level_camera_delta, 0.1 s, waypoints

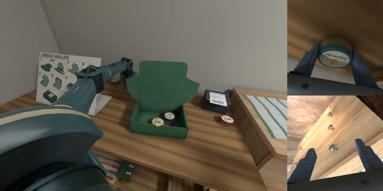R 495 296 71, 21 96 18, -60 -2 80, 71. L -98 410 762, 1 91 41, -100 0 2, 57. Base. Head 45 33. Camera 431, 0 55 84, 100 0 0

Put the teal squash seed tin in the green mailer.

R500500501 L500499500500500500489 B500500500
